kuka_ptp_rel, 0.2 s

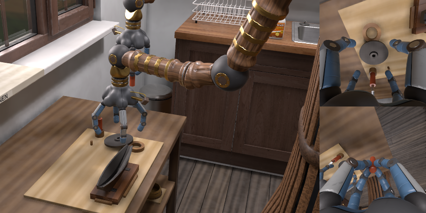R joints 49 71 -111 94 68 -71 -146, 652 -250 214, -1 0 -100, -95 -31 0, 16, tips 0 -18 178, 18 0 178, 0 18 178, -18 0 178. L joints -47 20 31 72 -10 -89 -42, 618 -15 71, 0 0 -100, -50 87 0, 134, tips 0 77 179, 77 0 179, 0 -77 179, -77 0 179. Torso joints 571. Base. Camera 132 1279 821, 23 -87 -43, -96 -27 5

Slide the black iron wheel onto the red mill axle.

R: PTP_REL {A1 -0.26, A2 -0.06, A3 0.10, A4 -0.25, A5 0.03, A6 -0.01, A7 0.00}
R: GRIP(1.4)
L: PTP_REL {A1 0.10, A2 -0.09, A3 0.01, A4 0.13, A5 0.04, A6 -0.05, A7 -0.13}
L: GRIP(135.0)
